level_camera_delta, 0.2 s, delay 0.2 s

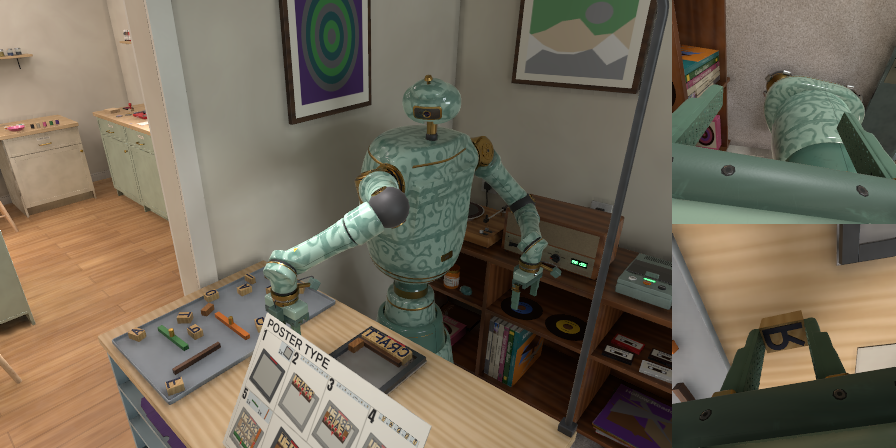R -150 774 974, 0 100 1, 75 1 -66, 39. L 609 949 1366, 0 100 0, -76 0 -65, 110. Base. Camera 1711, -2 42 91, 100 4 0

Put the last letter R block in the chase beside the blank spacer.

R582500508500583500491 L500500500500500500500 B500500500
